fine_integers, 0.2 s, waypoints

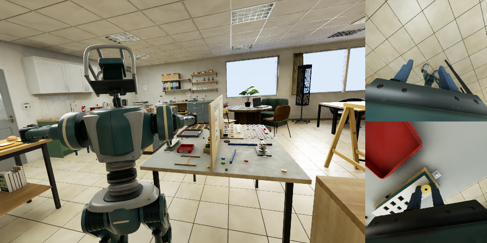R 568 -224 57, 0 1 -100, -69 72 0, 24. L 463 422 92, 1 0 -100, 37 -93 0, 64. Base. Camera -756 -222 492, 98 -10 -19, -11 -99 -7
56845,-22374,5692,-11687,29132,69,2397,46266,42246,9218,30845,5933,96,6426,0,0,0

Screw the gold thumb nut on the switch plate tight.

56757,-22433,5595,-4562,31046,57,1504,46243,42245,9245,30843,5936,111,6426,-22,12,0
